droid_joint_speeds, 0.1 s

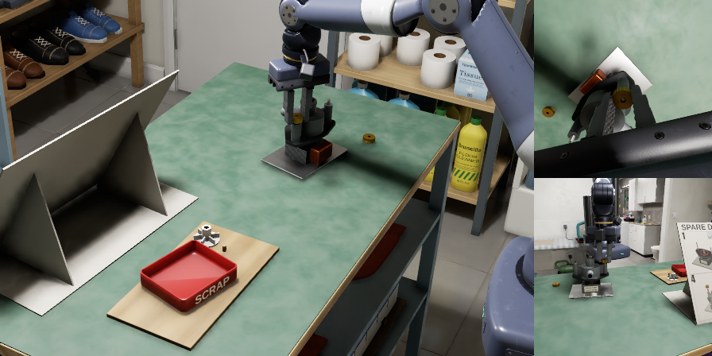R joints 22 54 50 0 76 -156, 612 -224 125, 0 0 -100, 72 69 0, 24. Torso joints 527. Camera 159 1270 969, 27 -80 -54, -94 -34 3

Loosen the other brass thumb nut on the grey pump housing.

[0.00, 0.00, 0.00, 0.00, 0.00, -0.39, 0.68, 0.000]
